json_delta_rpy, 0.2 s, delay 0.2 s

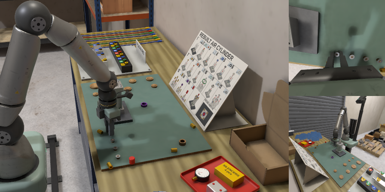R 397 99 890, -1 0 -100, 26 -96 0, 17. Base. Camera 244 -1004 1667, 23 84 -49, 96 -26 -1

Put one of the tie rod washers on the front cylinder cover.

{"arm": {"position": {"x": 2.8, "y": 2.8, "z": 21.6}, "rotation": {"roll": 0.0, "pitch": 0.0, "yaw": 0.3}, "grip": 0.12}}
